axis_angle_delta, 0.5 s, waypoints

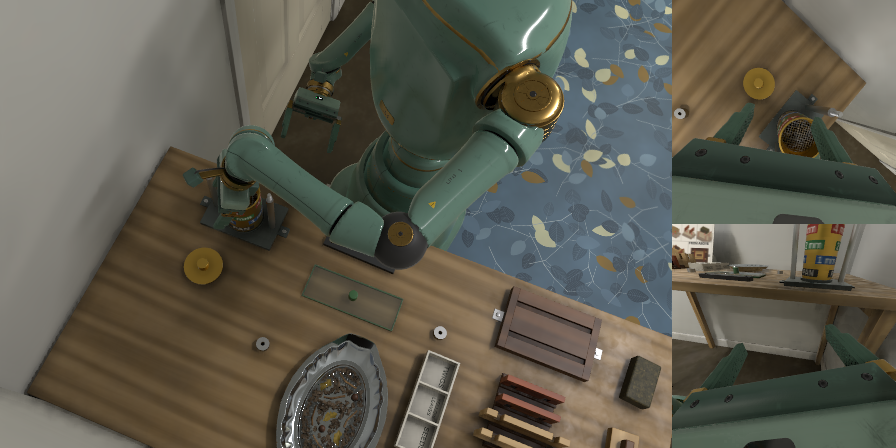R 291 -110 768, 63 76 -13, 76 -59 26, 110. L 571 54 983, 33 -14 -93, -38 -92 0, 80. Base. Camera 660 576 2083, -23 -32 -92, -88 47 6

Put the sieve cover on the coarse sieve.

right position: 0.0 0.0 0.0; rotation: -0.03 1.00 0.06 0.2
left position: 7.1 3.8 -7.0; rotation: -0.02 -0.17 -0.98 3.2; gripper: 5.7
base: 0.0 0.0 0.0
